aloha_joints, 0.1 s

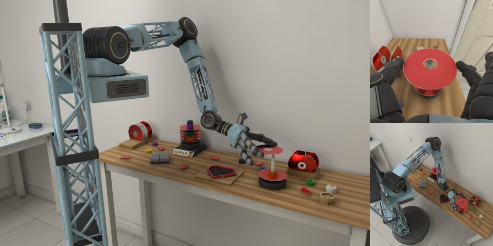R joints -33 80 -29 117 73 -46 113, 640 -210 957, 45 -84 -31, -88 -47 0, 117, tips 0 -73 176, 30 116 164, 0 67 178, -30 116 165. Torso joints 756. Camera -196 -1181 1403, 42 87 -25, 90 -44 -3
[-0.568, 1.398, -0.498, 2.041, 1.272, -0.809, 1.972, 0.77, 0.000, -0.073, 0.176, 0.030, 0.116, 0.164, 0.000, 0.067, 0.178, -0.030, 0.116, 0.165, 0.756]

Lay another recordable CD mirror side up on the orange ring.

[-0.561, 1.400, -0.502, 2.036, 1.264, -0.807, 1.973, 0.67, 0.000, -0.071, 0.176, 0.030, 0.116, 0.164, 0.000, 0.063, 0.178, -0.030, 0.116, 0.164, 0.756]
